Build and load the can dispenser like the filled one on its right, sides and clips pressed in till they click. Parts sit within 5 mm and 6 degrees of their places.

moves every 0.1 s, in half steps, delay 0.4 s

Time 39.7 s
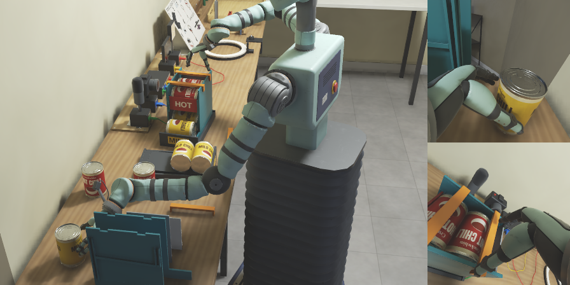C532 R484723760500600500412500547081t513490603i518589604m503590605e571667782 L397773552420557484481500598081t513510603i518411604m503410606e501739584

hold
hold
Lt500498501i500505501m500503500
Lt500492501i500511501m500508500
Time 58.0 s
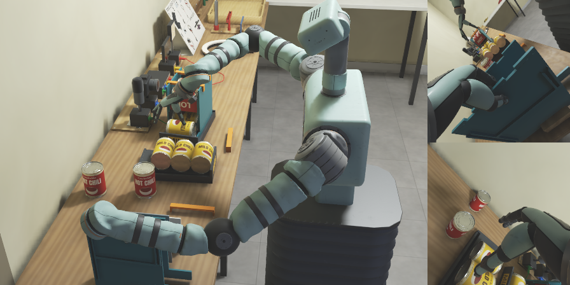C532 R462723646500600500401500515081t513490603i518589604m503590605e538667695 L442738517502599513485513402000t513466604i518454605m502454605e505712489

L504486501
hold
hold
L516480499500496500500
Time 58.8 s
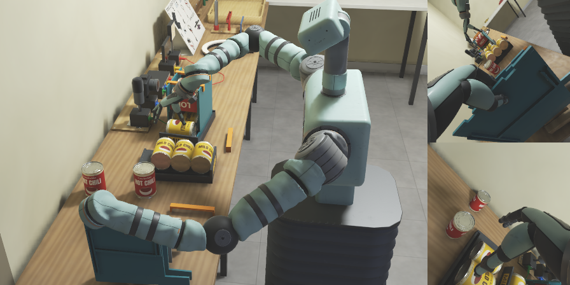C532 R462723646500600500401500515081t513490603i518589604m503590605e538667695 L442731517502599513485513402000t513466604i518454605m502454605e505709487

L563412501500474500500
L549402500502474501500e519470460
L530396499503472500500e502456470
L507394500503472500500t505460472i498528482e488440479
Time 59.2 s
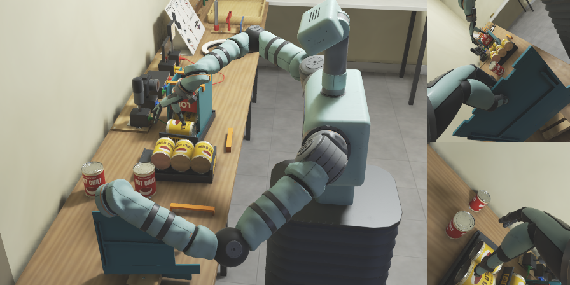C532 R462723646500600500401500515081t513490603i518589604m503590605e538667695 L451720517500599513496513401000t513466604i518454605m502454605e512712478

L486394500502472501500e476432493
L466396500502474501500e465426507
L453406501500476500500e462430519
L451420500499480502500
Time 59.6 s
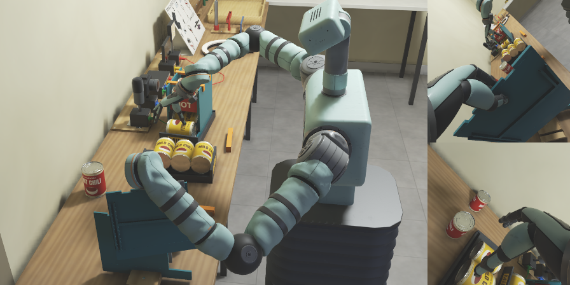C532 R462723646500600500401500515081t513490603i518589604m503590605e538667695 L462700516496599513516513402000t513466604i518454605m502454605e516705468

L456434500500484503500
L468452500500488503500
L481468499500492503500
L493482500
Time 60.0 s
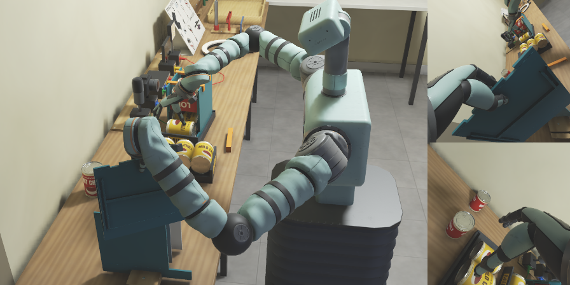C532 R462723646500600500401500515081t513490603i518589604m503590605e538667695 L454678516494599512535513407000t513466604i517454605m502454605e510689468

hold
hold
L502496501
B501495495
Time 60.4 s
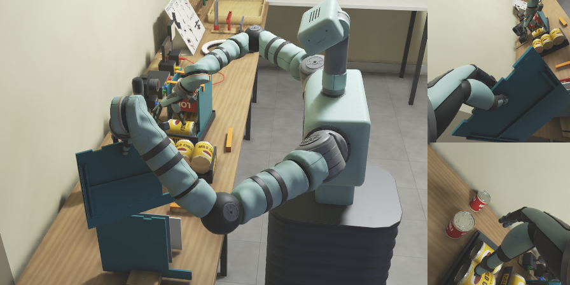C532 R462723646500600500401500515081t513490603i518589604m503590605e538667695 L446668516492599512544514411000t513466604i517454605m502454605e505680472

B503486486
Lm502516490 B505475477
L504492518497500500500 B507465468
B508457459
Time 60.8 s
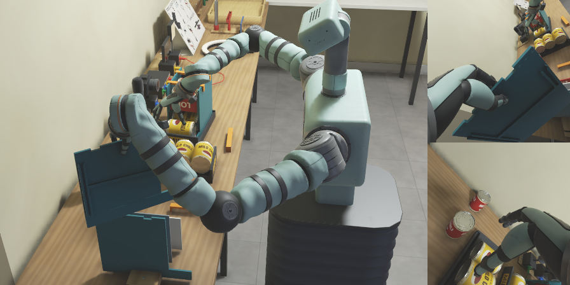C532 R462723646500600500401500515081t513490603i518589604m503590605e538667695 L446668516492599512544514411000t513466604i517454605m502454605e505679473

B509450452
B510444446
B510439442
B510436440
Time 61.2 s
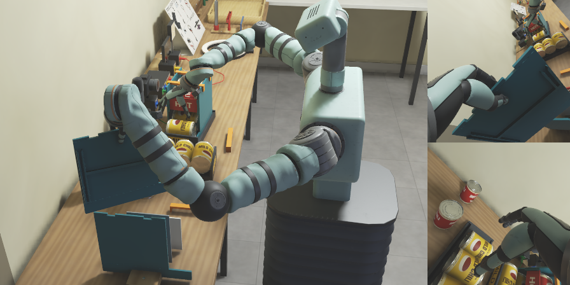C532 R467722663500600501402500522081t513490603i518589604m503590605e546667709 L442668534493599512538514409000t513466604i517455605m503454605e497679489

B510435439
B510436438
B510438440
B510441444
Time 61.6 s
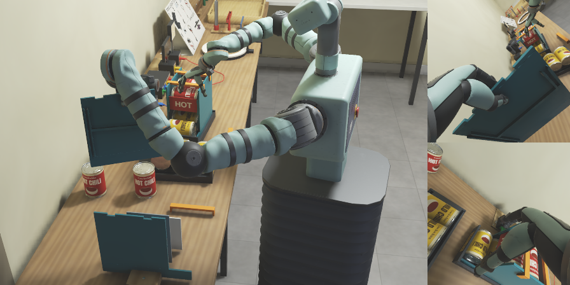C532 R483723707500600500407500538081t513490603i518589604m503590605e568667738 L437668584495599513522514403000t513466604i518455605m504454605e485679529

B509447450
B508454456
B507462463
B506471472
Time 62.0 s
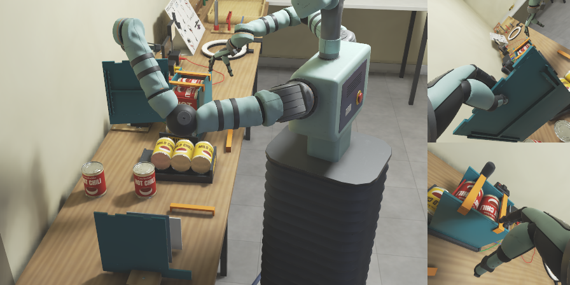C532 R511723753500600500416500554081t513490603i518589604m503590605e600667767 L443668641497599513504513401000t513466604i518455605m504454605e479679577

B504481482
B502491491
hold
L497498490
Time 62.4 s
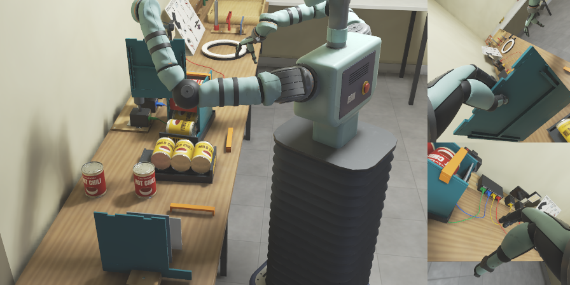C532 R537723783500600499424500565081t513490603i518589604m503590605e627667784 L454667682499599513490513401000t513466604i518455605m504454605e481679613

hold
hold
hold
hold
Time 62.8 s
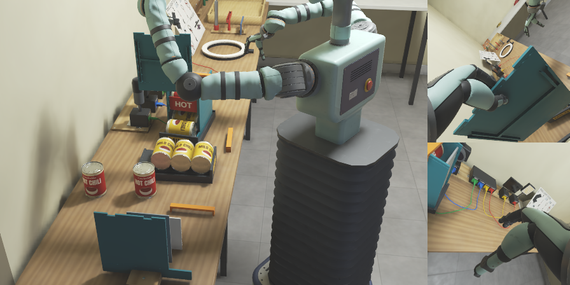C532 R544723790500600500427500568081t513490603i518589604m503590605e633667788 L457667692499599514486513402000t513466604i518455605m504454605e482679622

hold
hold
hold
L502516497
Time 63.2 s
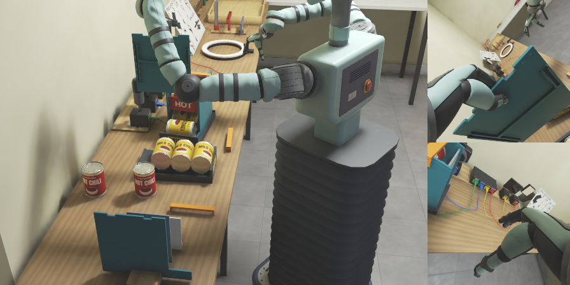C532 R543723789500600500427500568081t513490603i518589604m503590605e633667788 L457668691499599514487514402000t513466604i518455605m504454605e482679622

L503538500
L504562501498500499500
L504580501500500497500
L503592500500498497500e515574493
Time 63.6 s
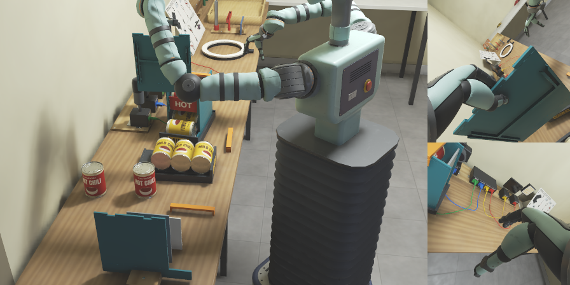C532 R543723789500600500427500568081t513490603i518589604m503590605e633667788 L457668691499599514487514402000t513466604i518455605m504454605e482679622

L503596500500498497500e520578497
L503598500500500497500e524574497
L503596500500500497500e526570499
L506596499498498499500e530568499
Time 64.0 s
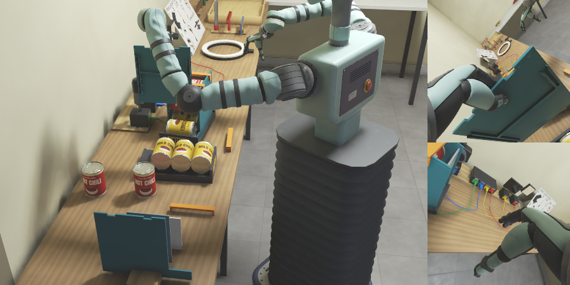C532 R543723789500600500427500568081t513490603i518589604m503590605e633667788 L457682691500599514487514402000t513466604i518455605m504454605e483690619

L506596499e533564502
L503584500e531554505
L503570500
L503550500
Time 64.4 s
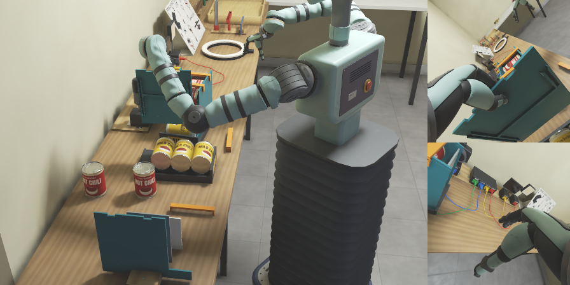C532 R543723789500600500427500568081t513490603i518589604m503590605e633667788 L457704691503599514488514402000t513466604i518455605m504454605e488707618

L503530500t506461473i498528481m500516491
L503512500
hold
hold
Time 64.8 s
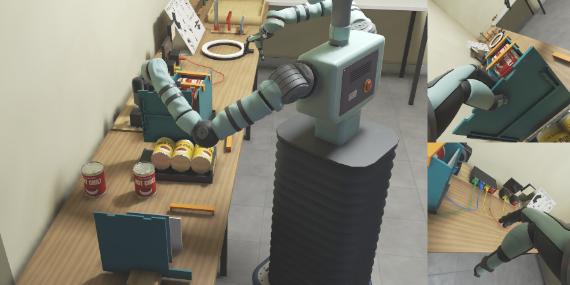C532 R543723789500600500427500568081t513490603i518589604m503590605e633667788 L457724691503599513489513402000t513466604i518455605m504454605e495719618

hold
hold
hold
L503492500
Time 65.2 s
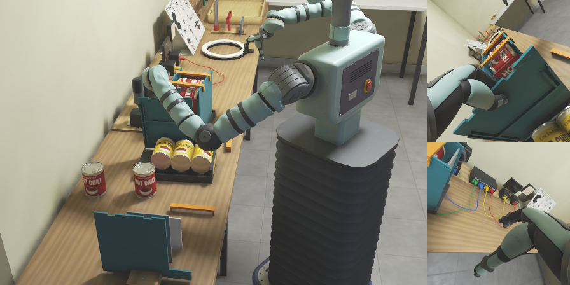C532 R543723789500600500427500568081t513490603i518589604m503590605e633667788 L457729691503599513489513402000t513466604i518455605m505454605e497722618

hold
hold
hold
L505500496
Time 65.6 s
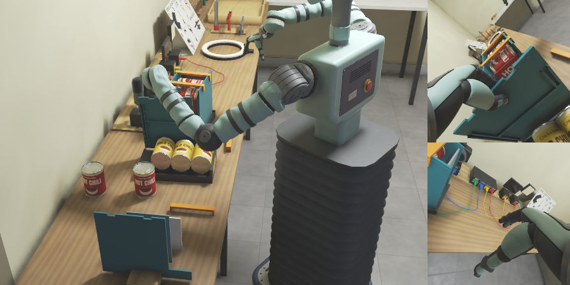C532 R543723789500600500427500568081t513490603i518589604m503590605e633667788 L457729691503599513489513401000t513466604i518455605m505454605e497722618

L508502496499502502500
L510502497
L511500498
L508502499
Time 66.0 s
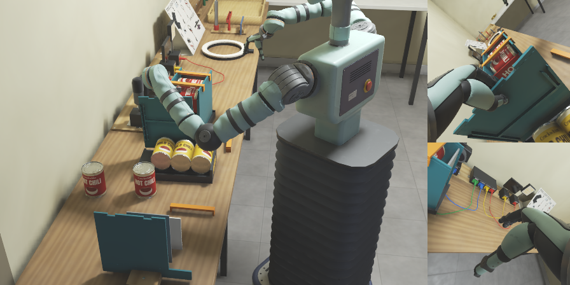C532 R543723789500600500427500568081t513490603i518589604m503590605e633667788 L457729691503599513489513401000t513466604i518455605m505454605e497722618

L502506497501500498500
L499504492
L499498487
L500494486
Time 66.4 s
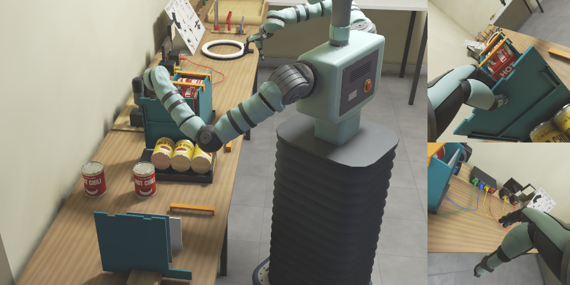C532 R543723789500600500427500568081t513490603i518589604m503590605e633667788 L459730691502599512488512402000t513466604i518455605m505454605e498723617

L502494487
L501500491
L502506497
L503512502
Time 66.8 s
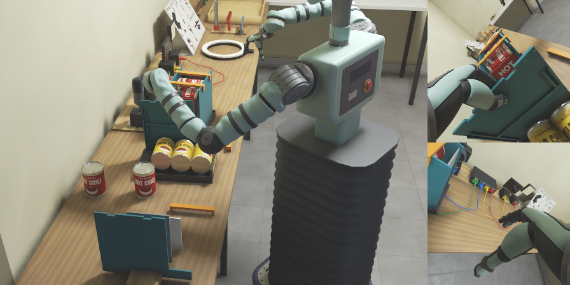C532 R543723789500600500427500568081t513490603i518589604m503590605e633667788 L458732689503599513488513402000t513466604i518455605m505454605e498724616

L505514503499500502500e509514511
L508514503499500504500
L510512503501500508500
L510510503
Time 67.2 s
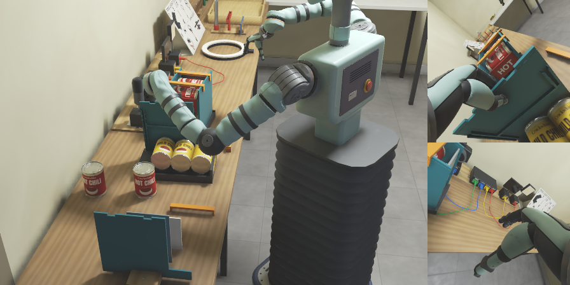C532 R543723789500600500427500568081t513490603i518589604m503590605e633667788 L458733688503599513488513402000t513466604i518455605m505454605e499724615

L510508500499500504500
hold
hold
hold
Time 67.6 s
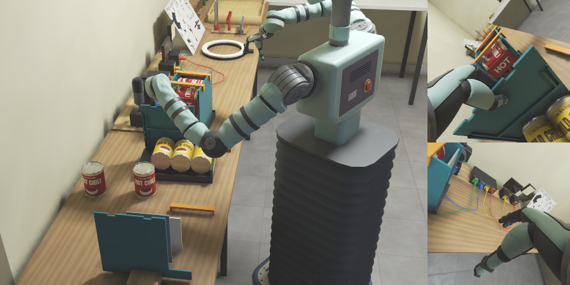C532 R543723789500600500427500568081t513490603i518589604m503590605e633667788 L459737689500599513488513402000t513466604i518455605m505454605e502728616

L503498500
L503502500
L503506500
L501512498
L501516498
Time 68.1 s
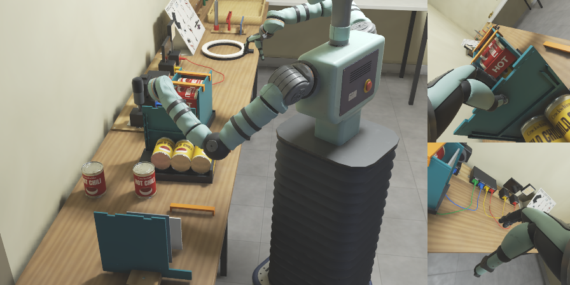C532 R543723789500600500427500568081t513490603i518589604m503590605e633667788 L460739689498599513487512402000t513466604i518455605m505454605e503729615

L501520498
L500524497t507460471i498527483m500515491
L500528497
L500532497
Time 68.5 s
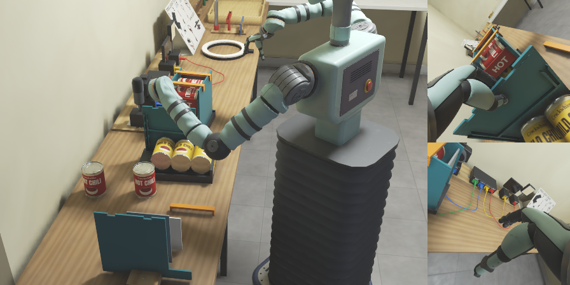C532 R543723789500600500427500568081t513490603i518589604m503590605e633667788 L460739689498599513487513402000t513466604i518455605m505454605e503729616

L498536499498500499500
L497498500500500500500
L497498500498500499500
hold
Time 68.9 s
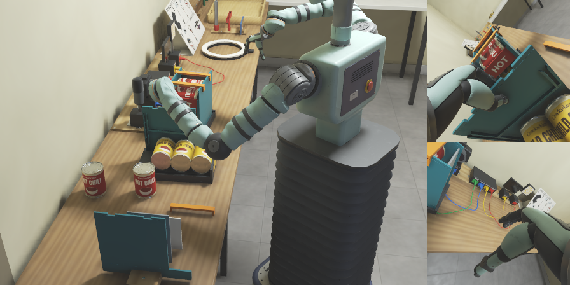C532 R544723789500600500427500568081t513490603i518589604m503590605e633668788 L460740689497599514487513402000t513466604i518455605m503454605e503729616

hold
hold
hold
L500496500
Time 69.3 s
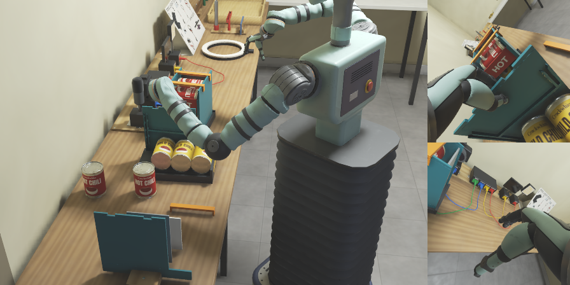C532 R543723789500600500427500568081t513490603i518589604m503590605e633668788 L460739689497599514487513402000t514466604i518455605m502454605e503729615

hold
hold
hold
L503496500
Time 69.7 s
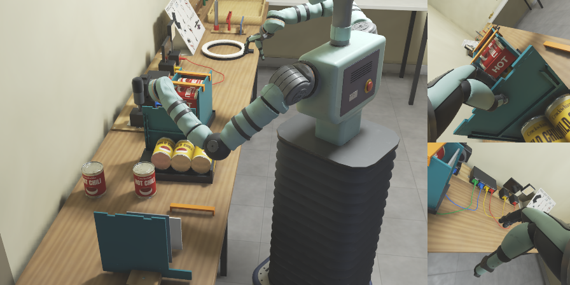C532 R543723789500600500427500568081t513490603i518589604m503590605e633668788 L460739689497599513487513402000t514466604i518455605m502454605e503729615

hold
hold
hold
hold
hold
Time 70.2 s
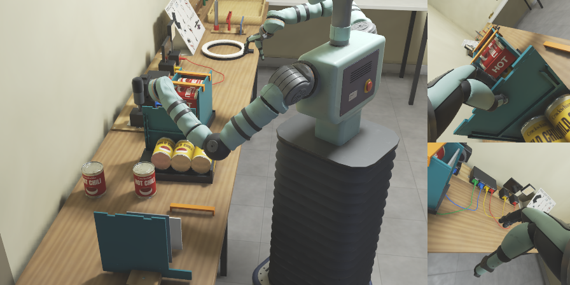C532 R543723789500600500427500568081t513490603i518589604m503590605e633667788 L460739689497599513487513402000t513466604i518455605m502454605e503729615

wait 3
Lt502473486i499517491m502509495
Lt500495498i500503499m500502499
Lt500501500i500499500m500499500
Lt500501500i500499500m499499500
Lt500501500i500498500m499498500
Lt500501500i500498500m499498500
Lt500507500i500492500m500493500
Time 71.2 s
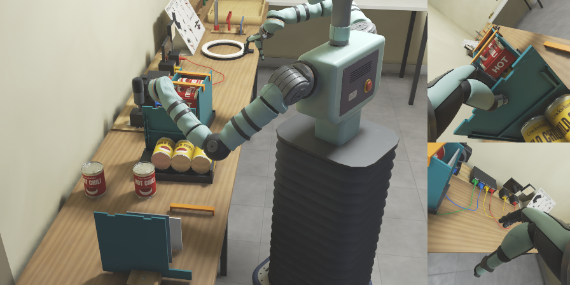C532 R543723789500600500427500568081t513490603i518589604m503590605e633667788 L460739689497599513487513402000t513467604i517454605m504454605e503729615

Lt500511500i500492500m501492500
Lt500509500
Lt500504500
hold
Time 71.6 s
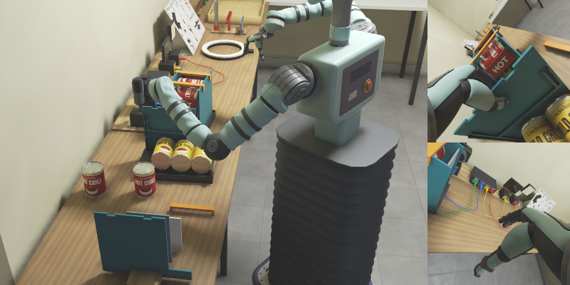C532 R543723789500600500427500568081t513490603i518589604m503590605e633667788 L460739689497599513487513402006t513470604i517451605m502451605e503729615

hold
L501492498
L501480498
L501464498
L501448498
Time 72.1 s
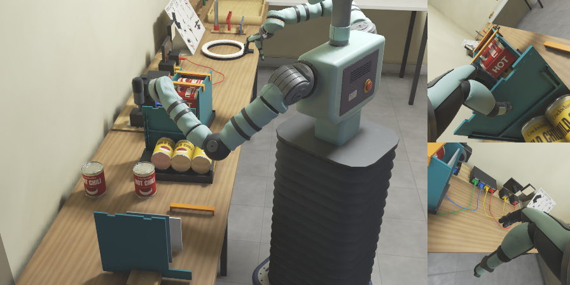C532 R543723789500600500427500568081t513490603i518589604m503590605e633667788 L460739689497599513487513402022t513478604i517444605m503444605e503729615

L500448493
L498462479499502502500
L494474457501508506500t500502500i500498500m500498500
L490478431504512508500e505494459
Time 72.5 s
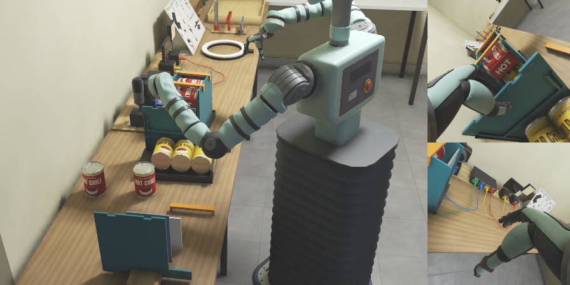C532 R543723789500600500427500568081t513490603i518589604m503590605e633667788 L460734689497599513487513402022t513478604i517444605m503444605e501727614

L487478415505514511500e508492451
L487478407503516512500e508486447
L487476407502518514500e508482447
L486476409502518514500e506480450
